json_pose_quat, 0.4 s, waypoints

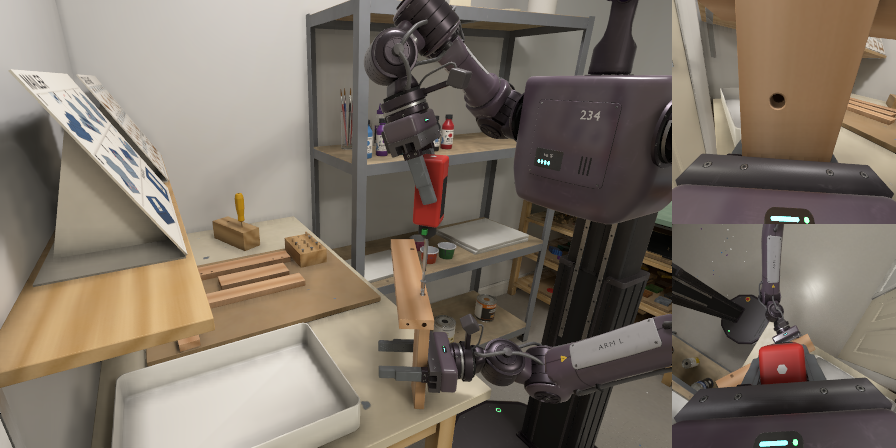R 504 36 407, -24 29 -93, 81 58 -3, 42. L 562 11 87, 85 -52 -3, -52 -85 1, 59. Base. Camera 893 485 574, -41 -84 -36, -90 44 -1
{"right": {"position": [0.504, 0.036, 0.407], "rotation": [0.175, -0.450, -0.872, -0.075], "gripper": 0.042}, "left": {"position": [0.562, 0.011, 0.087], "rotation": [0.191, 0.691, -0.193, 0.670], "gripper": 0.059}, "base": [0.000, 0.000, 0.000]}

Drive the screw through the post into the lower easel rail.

{"right": {"position": [0.504, 0.036, 0.399], "rotation": [0.176, -0.454, -0.870, -0.079], "gripper": 0.032}, "left": {"position": [0.562, 0.012, 0.088], "rotation": [0.193, 0.693, -0.189, 0.669], "gripper": 0.050}}
